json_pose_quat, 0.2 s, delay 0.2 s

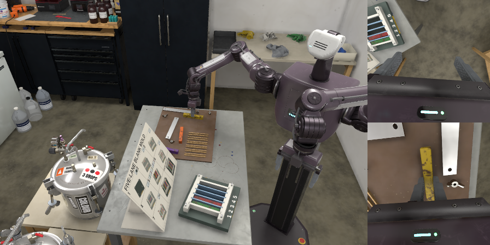R 86 -660 38, 0 0 -100, -90 -44 0, 18. L 511 122 403, 0 0 -100, 0 100 0, 110. Base. Camera 1259 277 1162, -59 -51 -62, -65 76 -1
{"right": {"position": [0.086, -0.660, 0.038], "rotation": [0.000, -0.848, 0.530, 0.000], "gripper": 0.018}, "left": {"position": [0.511, 0.122, 0.403], "rotation": [0.001, 0.000, -1.000, -0.001], "gripper": 0.110}, "base": [0.000, 0.000, 0.000]}

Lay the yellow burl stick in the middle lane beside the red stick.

{"right": {"position": [0.086, -0.660, 0.050], "gripper": 0.000}, "left": {"position": [0.511, 0.123, 0.404], "rotation": [0.000, 0.000, -1.000, 0.000]}}
